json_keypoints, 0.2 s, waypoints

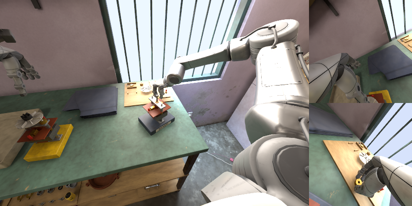R 653 -337 26, 2 0 -100, 99 17 2, 18, tips 16 33 135, 26 66 136, 7 68 136, -11 43 71. L 658 190 276, 0 0 -100, -100 0 0, 104, tips 9 10 133, 25 -112 135, 6 -113 135, -11 -113 131. Base. Head -27 41. Camera 131 -39 496, 67 -35 -65, -46 -89 0
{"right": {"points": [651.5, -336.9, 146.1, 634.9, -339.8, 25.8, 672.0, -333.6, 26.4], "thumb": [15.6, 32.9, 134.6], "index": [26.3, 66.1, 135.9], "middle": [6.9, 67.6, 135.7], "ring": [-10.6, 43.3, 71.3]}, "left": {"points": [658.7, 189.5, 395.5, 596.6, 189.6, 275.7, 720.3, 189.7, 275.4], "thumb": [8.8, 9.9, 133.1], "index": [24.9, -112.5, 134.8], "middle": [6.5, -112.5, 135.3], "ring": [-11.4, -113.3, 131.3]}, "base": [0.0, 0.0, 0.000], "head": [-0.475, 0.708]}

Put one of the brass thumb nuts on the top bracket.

{"right": {"points": [651.4, -336.9, 145.8, 643.0, -338.5, 25.6, 663.7, -335.0, 26.0], "thumb": [16.7, 45.3, 131.6], "index": [25.2, 63.5, 134.8], "middle": [6.8, 62.9, 133.6], "ring": [-10.6, 43.3, 68.3]}, "left": {"points": [658.8, 189.7, 395.5, 596.7, 189.6, 275.6, 720.4, 189.7, 275.3]}}
